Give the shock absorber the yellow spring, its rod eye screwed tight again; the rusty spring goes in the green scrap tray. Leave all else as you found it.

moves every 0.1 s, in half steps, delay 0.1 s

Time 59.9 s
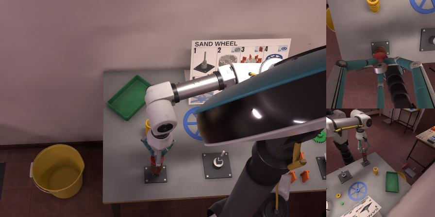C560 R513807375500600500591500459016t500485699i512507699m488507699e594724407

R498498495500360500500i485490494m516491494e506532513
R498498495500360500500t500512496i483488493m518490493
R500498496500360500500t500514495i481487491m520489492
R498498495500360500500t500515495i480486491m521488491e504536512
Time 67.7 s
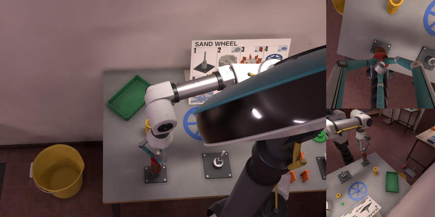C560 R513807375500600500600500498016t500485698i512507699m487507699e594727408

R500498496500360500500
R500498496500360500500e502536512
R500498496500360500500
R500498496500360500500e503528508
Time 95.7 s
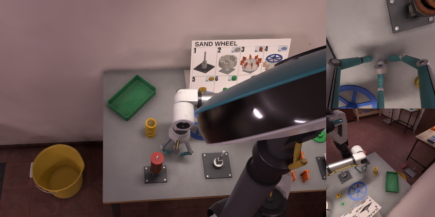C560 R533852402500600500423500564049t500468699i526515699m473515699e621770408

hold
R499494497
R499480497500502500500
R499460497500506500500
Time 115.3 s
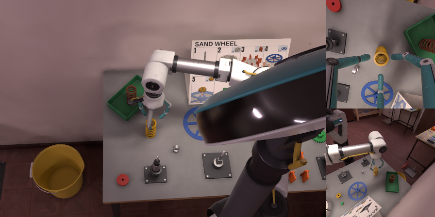C560 R507822421500600500518500598058t500465699i531518699m469518699e595744412

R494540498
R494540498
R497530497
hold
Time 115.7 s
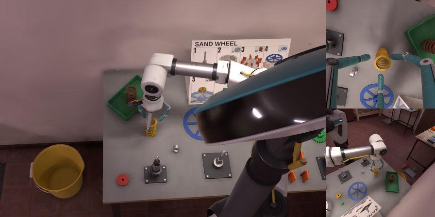C560 R506828421500600499518500598058t500465699i531518699m469518699e594747413

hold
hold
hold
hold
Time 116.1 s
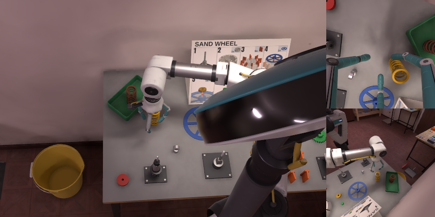C560 R506830421500600500518500598058t500465699i531518699m469518699e594748413

hold
R499484497
R500470500
R502466516
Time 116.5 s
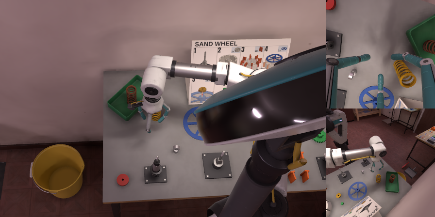C560 R506830421500600500518500598058t500465699i531518699m469518699e594748413

R506472533
R511484552
R515492564
R516496571
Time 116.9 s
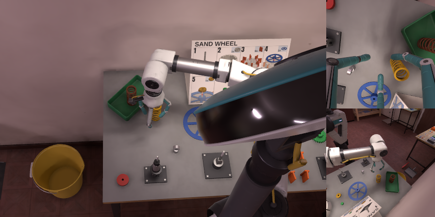C560 R507826426500600500518500598058t500465699i531518699m469518699e595747413

R516498571
R515504564
R512512550
R507522531
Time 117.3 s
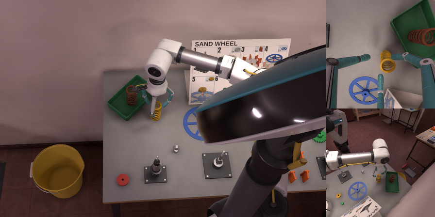C560 R510826438500600499518501598058t500465699i531518699m469518699e596748413

R503528514
hold
R499510497
R499502497
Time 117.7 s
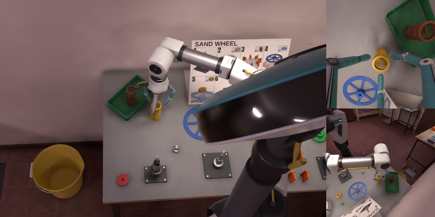C560 R511830442500600499518501598058t500465699i531518699m469518699e595750413

hold
hold
hold
Rt500504500i496498500m504498500
hold
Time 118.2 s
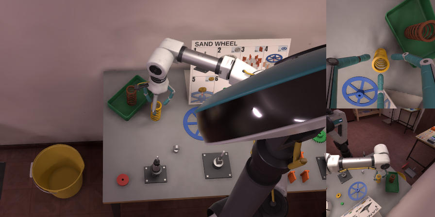C560 R511830442500600500518500598058t500465699i531518699m469518699e595751413

Rt500504500m504498500
Rt500504500i496498500m504498500
Rt500504500m504497500
Rt500504500i496498500m504497500
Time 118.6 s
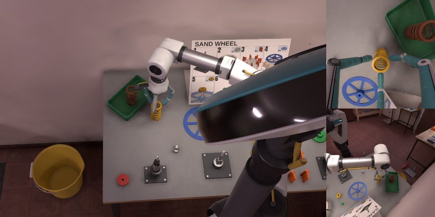C560 R511830442500600500518500598046t500471699i526515699m475515699e595751413

Rt500504500i497498500m504497500
Rt500504500i497498500m500501500
Rt500502500m504498499
Rt500506498i492495498m510494497
Rt500507498i490494497m512492496
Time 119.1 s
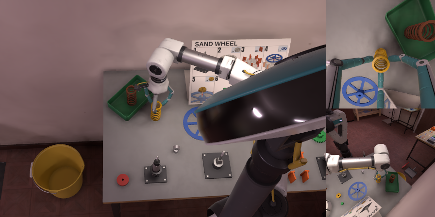C560 R511830442500600500518500598042t500474700i524514699m476514700e595751413

Rm511493497
R499488497i490495497m510494497
R499472497
R499446497
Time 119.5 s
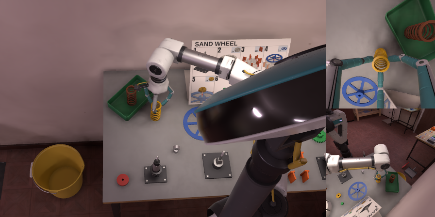C560 R511830442500600500518500598040t500474699i523513699m478513699e595751413

R500416496e502460494
R500390496
R499374493
R499366487
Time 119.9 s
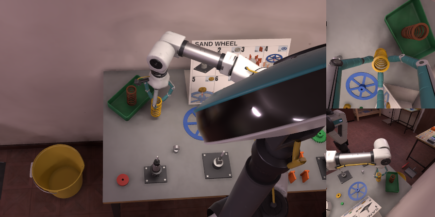C560 R512819442500600500518500598040t500474699i523514699m477513699e596745413

R499366476
R501372460
R500380442
R501394418e511448483
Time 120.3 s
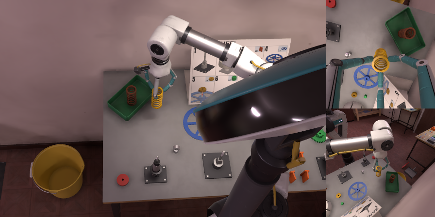C560 R511798439500600500518500598040t500474699i523514699m477513699e595735410

R500412399e516452483
R502434382
R504458374
R504474368
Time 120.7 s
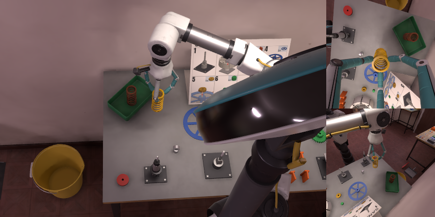C560 R512782424500600500518500598040t500474699i523514699m477513699e597727408

R505486366
R504494363e509484493
R504498363e501482492
R502500367e495480491
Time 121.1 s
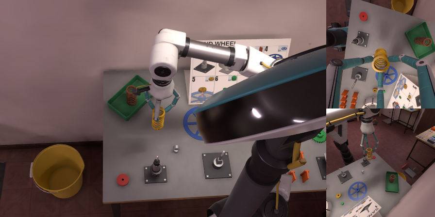C560 R512779403500600501518499598040t500474699i523514699m477513699e599724406

R502502372e491484494
R501506390e489486495
R502508416
R500508446
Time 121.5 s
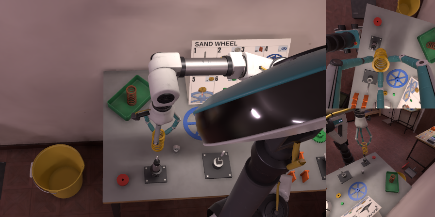C560 R512780382500600501518499598040t500474699i523514699m477513699e597720405

R501504472
hold
Rt500507498i491494497m510495497
hold
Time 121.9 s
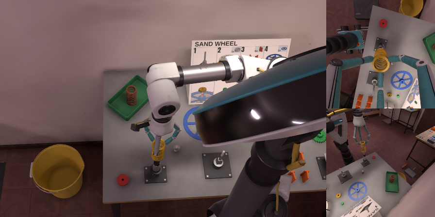C560 R513781375500600500518500598040t500474699i523514699m477513699e595719404

hold
R500510496
R500526496
R500540496
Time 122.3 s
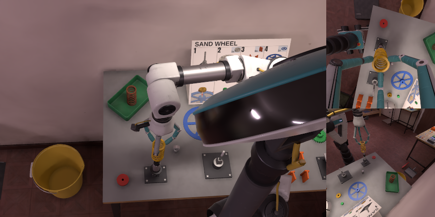C560 R513782375500600500518500598039t500474699i523513699m478513699e595719405

R499548497
R499552497
R499556497
R499558497
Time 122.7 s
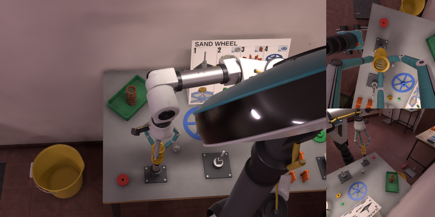C560 R513789375500600500518500598039t500474699i523513699m478513699e595723406

R499560497e504526510
R500560496
R500560496
R499560497
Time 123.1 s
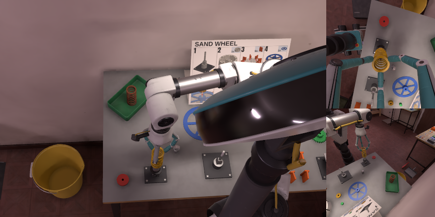C560 R513800375500600500518500598039t500474699i523513699m478513699e595727408

R499558497
R499548497
R498536495
R499526497
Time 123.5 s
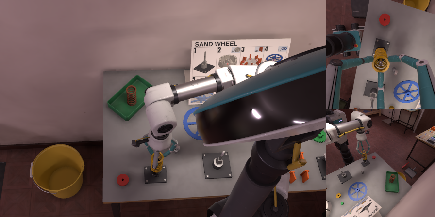C560 R513810375500600500518500598039t500474699i523513699m478513699e594732410

R499518497
R499510497
hold
hold
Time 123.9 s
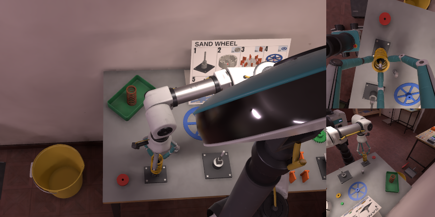C560 R513814375500600500518500598039t500474699i523513699m478513699e593734410

Rt500505499i493496498m507496498
Rt500502500i497499500m502499500
Rt500499500i501500500m499500500
Rt500498500i501500500m499501500
Rt500498500i502501500m499501500
Rt500498500i502501500m498501500
Rt500495500i505503500m495503500
Rt500492500i507504500m492504500
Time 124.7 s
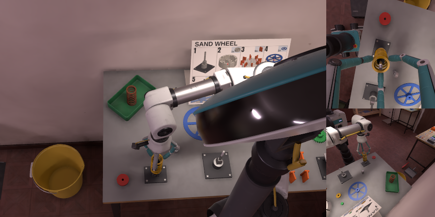C560 R513814375500600500518500598045t500472699i525514699m476514699e593734410

hold
Rt500496500
R499496497
R499480497
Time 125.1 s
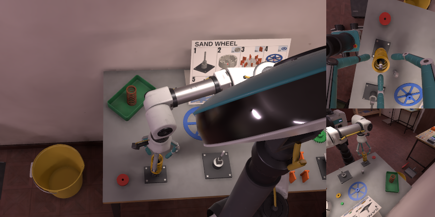C560 R513814375500600500518500598060t500464699i532518699m468518699e593734410

R499462497e511480494
R499448497
R493444495
R473452491
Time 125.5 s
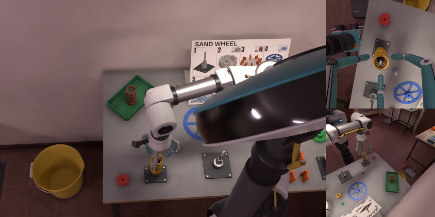C560 R513809375500600500518500598061t500463699i532518699m468518699e594732410

R446466485
R412482477
R387494471e390488490
R376520469e380502488
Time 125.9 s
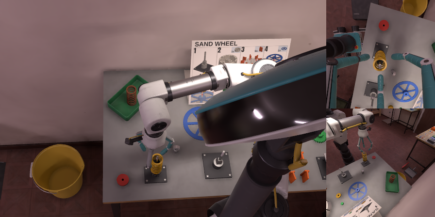C560 R506803374500600500518500598061t500463699i532518699m468518699e586728409

R383548470e386518488
R407584475e403542493
R430608480e425554498
R458626487e448566505
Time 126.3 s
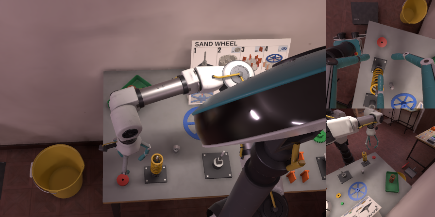C560 R486810370501600499518500598061t500463699i532518699m468518699e566730407

R473634491e465568507
R487634495
R495626496
R499602497
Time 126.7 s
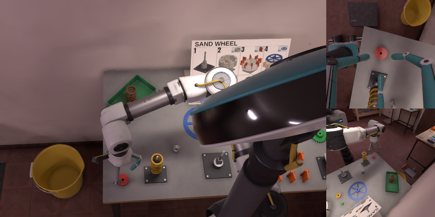C560 R481829368501600500518500598061t500463699i532518699m468518699e558741407

R499574497
R499542497
hold
hold
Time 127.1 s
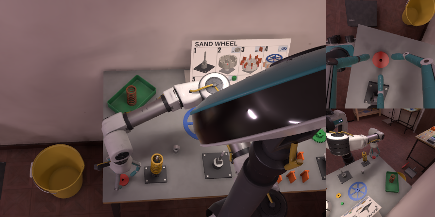C560 R480846368500600499518500598061t500463699i532518699m468518699e556749408

hold
hold
R499510497
R499520497
R499528497
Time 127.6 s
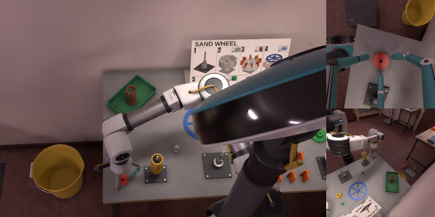C560 R480847368500600500518500598061t500463699i532518699m468518699e555749408

R499526497
R499518497
R499510497
hold
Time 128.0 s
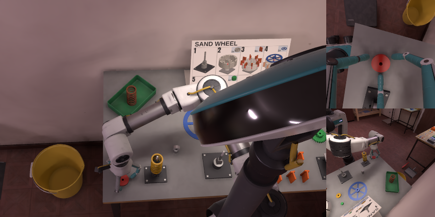C560 R480851368500600500518500598061t500463699i532518699m468518699e555752408

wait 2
Rt500502500i498499500m502499500
Rt500504500i496498500m504498500
hold
Rt500504500i496498500m504498500
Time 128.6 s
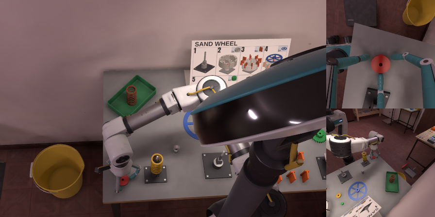C560 R480852368500600500518500598057t500465699i530517699m470517699e555753408

Rt500504500i496498500m504498500
Rt500504500i496498500m504498500
Rt500504500i496498500m504498500
Rt500504500i496498500m504498500
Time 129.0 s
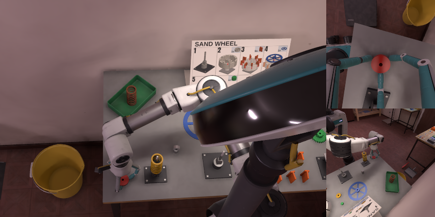C560 R480852368500600500518500598048t500470699i526515699m474515699e555753408

Rt500504500i501500500m499500500
Ri495497499m505497499
Rt500507498i489493497m512493497
Rt500510497i483490495m518490495
R501496498
R501480498t500510497i484492495m516491495
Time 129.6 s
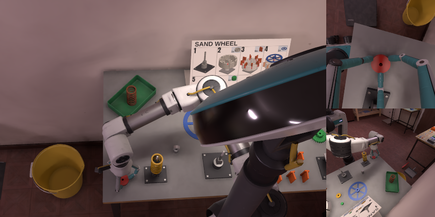C560 R480852368500600500518500598042t500473699i524513699m476514700e555752408

R499460497500502500500
R499426497500504500500
R499398497500508500500
R501376498500510500500e521432496
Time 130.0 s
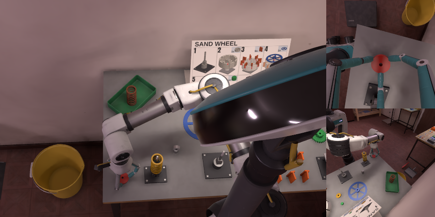C560 R480845368500600500520500598042t500473698i524514699m476514699e556750408

R503366499500512500500e524426495
R509360499500514500500e528422490
R517362500501514498500
R535366504501514498500
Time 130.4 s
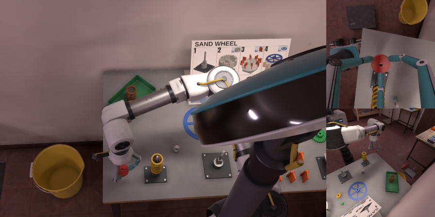C560 R481823369500600500527500596042t500473698i524514699m476514699e560738407

R555376509500516500500
R582404516500516500500
R604434521500516500500
R618468524499514497500e625490512
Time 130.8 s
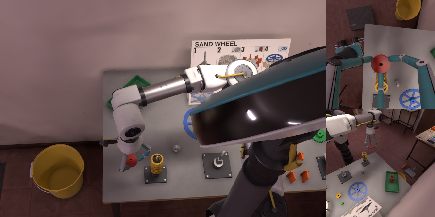C560 R491804371499600500535500594042t500473698i524514699m476514699e570727407

R616488523499512497500
R596504519501510498500
R566510512
R536508506501504498500
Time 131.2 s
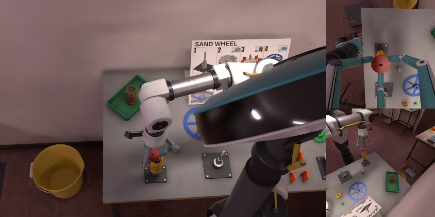C560 R509802375499600500541500591042t500473698i524514699m476514699e590726408

hold
R503500497
Ri484493496m517492495
hold
hold
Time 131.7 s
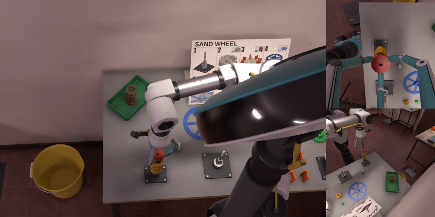C560 R513803375500600500543500591042t500474698i524514699m476514700e595727408

R497504497
R498510495
R498514495
R499514497
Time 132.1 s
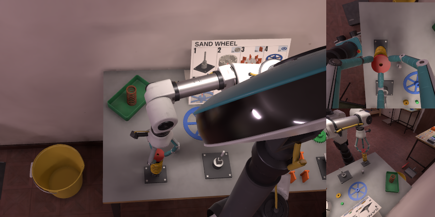C560 R512804375500600500543500591042t500474698i524514699m477514700e594728408

R499508497
hold
hold
hold
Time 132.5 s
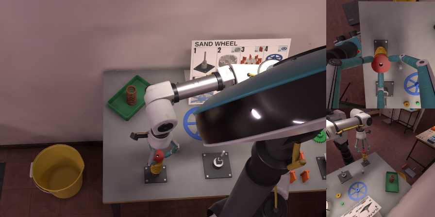C560 R512806375500600500542500591042t500474698i524514699m477514700e594729409

R499508497t500509498i483493495
R499518497
R499524497
R499524497
R499520497
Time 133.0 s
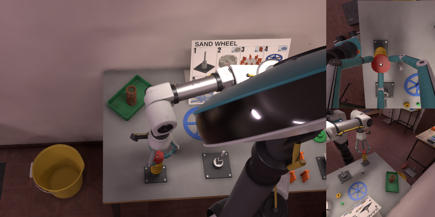C560 R512808375500600500543500591042t500474698i524514699m476514700e594730409

R499514497
hold
R500502496
hold
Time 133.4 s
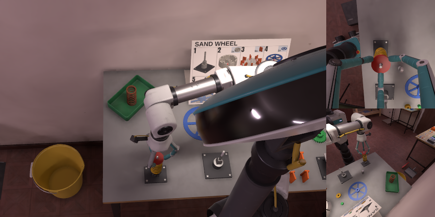C560 R512811375500600500543500590041t500474698i523514699m476514699e594732409

hold
Rt500504499i491496498m509496498
Rt500499500i500500501m500500501
Ri501500500m499500500
Rt500498500i501501500m499501500
R499500497t500498500i501501499m498501499
Rt500497500i502501500m498501500
Rt500496501i504502500m495502500
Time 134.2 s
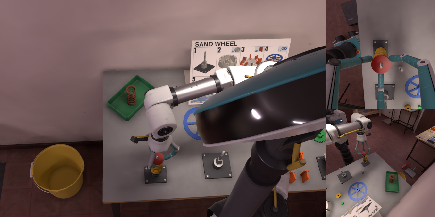C560 R512811375500600500543500591046t500472698i526515700m475515700e593732410

Rt500496501
Rt500497501
Rt500498500
R499488497500498500500i501500500
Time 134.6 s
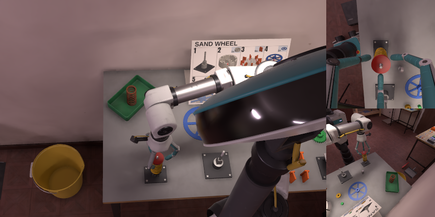C560 R512812375500600500542500591056t500466699i529517699m470517700e593732410

R499472497500494500500e507486494
R501452498500488500500
R500436500500482500500
R510440513500480500500
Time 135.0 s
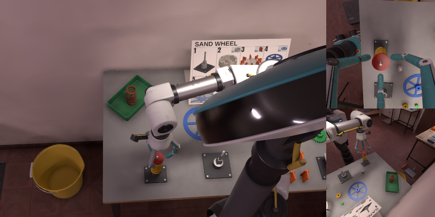C560 R513807375500600500539500592057t500465699i530517699m470517700e594730409

R527458535500478500500
R547478560500474500500
R568490584500470500500e598528492
R576496595500466500500
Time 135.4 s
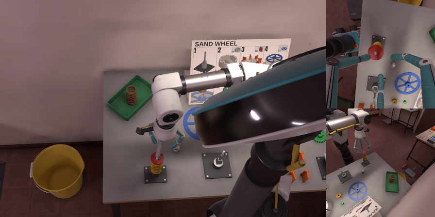C560 R517800382500600500526500597057t500465699i530517699m470517700e601729408

R579498599501466498500
R569504586501470498500
R551514566501474498500
R531538541503476499500
